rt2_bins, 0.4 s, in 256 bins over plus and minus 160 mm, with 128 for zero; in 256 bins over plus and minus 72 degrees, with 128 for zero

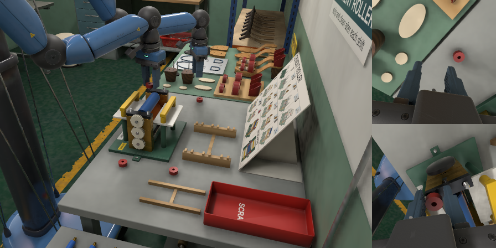R 404 143 1008, 0 0 -100, 96 -27 0, 31. L 517 420 953, 0 0 -100, 49 -87 0, 39. Base. Camera 745 -788 1467, -18 82 -54, 97 24 3

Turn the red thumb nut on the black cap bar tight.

0 114 121 127 128 128 128 171 128 128 128 128 128 128 149 129 128 128
